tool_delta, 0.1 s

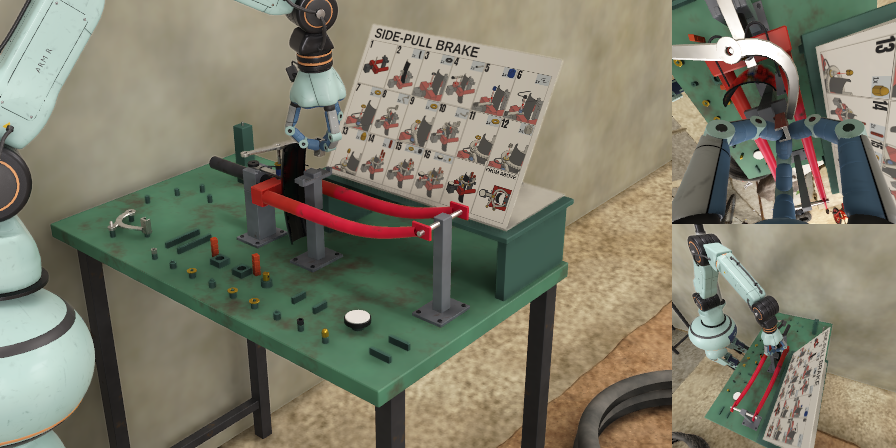R -43 613 1581, 4 100 4, 100 -4 -1, 4, tips 0 -10 132, 12 7 132, -6 3 132. Base. Camera 826, -1 43 90, 100 3 0

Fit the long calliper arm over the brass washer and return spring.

R500500505500500500496t500512491i483490484m515492487
